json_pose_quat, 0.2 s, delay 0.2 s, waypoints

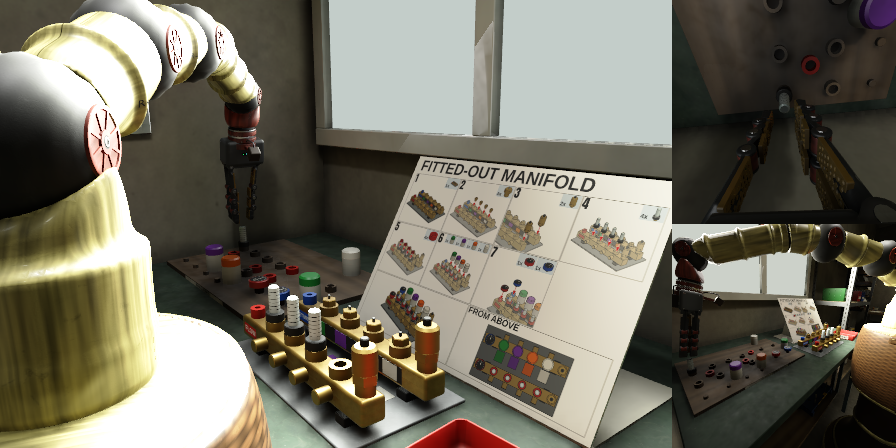R 346 841 957, -3 19 -98, -99 -16 0, 27. Base. Camera 104 -442 1215, 34 91 -22, 93 -36 -3
{"arm": {"position": [0.346, 0.841, 0.957], "rotation": [0.063, -0.759, 0.644, 0.072], "gripper": 0.027}, "base": [0.000, 0.000, 0.000]}

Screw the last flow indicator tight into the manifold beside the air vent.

{"arm": {"position": [0.347, 0.841, 0.954], "rotation": [0.063, -0.754, 0.650, 0.072]}, "base": [0.000, 0.001, 0.000]}
